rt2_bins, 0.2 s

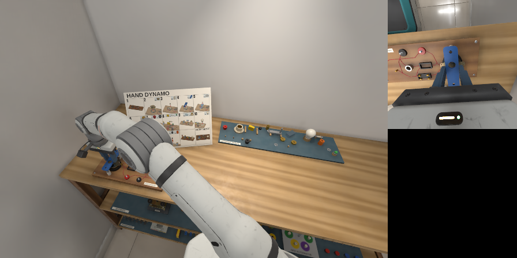R 369 640 77, 1 -1 -100, -1 100 -1, 31. Base. Camera 3 169 730, 69 16 -71, 23 -97 0

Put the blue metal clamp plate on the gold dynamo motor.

0 127 128 124 128 128 128 254 128 128 128
